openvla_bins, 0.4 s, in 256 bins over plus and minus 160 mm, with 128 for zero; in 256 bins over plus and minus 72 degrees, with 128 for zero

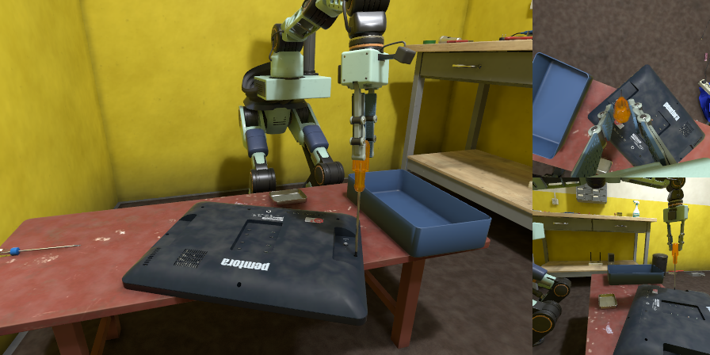R 196 -60 656, 3 98 20, -62 18 -76, 32. Camera 443, -1 -93 -36

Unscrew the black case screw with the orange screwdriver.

130 126 135 125 45 110 0
